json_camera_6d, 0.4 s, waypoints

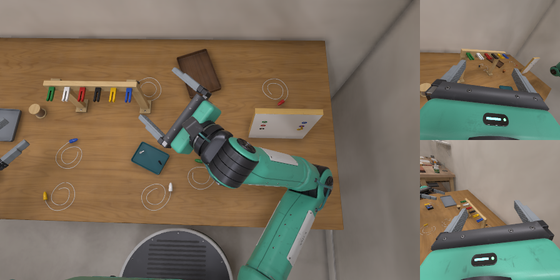R -100 -89 614, -69 -63 37, 61 -77 -18, 110. L -551 -18 828, 65 -69 32, 75 52 -41, 110. Base. Camera 1855, -3 -30 -95
{"right": {"position": [-0.100, -0.089, 0.614], "rotation": [-0.401, -0.097, -0.911, 0.606, -0.773, -0.185], "gripper": 0.110}, "left": {"position": [-0.551, -0.018, 0.828], "rotation": [-0.111, -0.504, -0.857, 0.749, 0.524, -0.405], "gripper": 0.110}, "base": [0.000, 0.000, 0.000]}

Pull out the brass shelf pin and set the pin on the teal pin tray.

{"right": {"position": [-0.076, -0.083, 0.627], "rotation": [-0.404, -0.151, -0.902, 0.641, -0.750, -0.162], "gripper": 0.103}, "left": {"position": [-0.553, -0.017, 0.828], "rotation": [-0.113, -0.502, -0.857, 0.749, 0.524, -0.405], "gripper": 0.110}, "base": [0.000, 0.000, 0.000]}
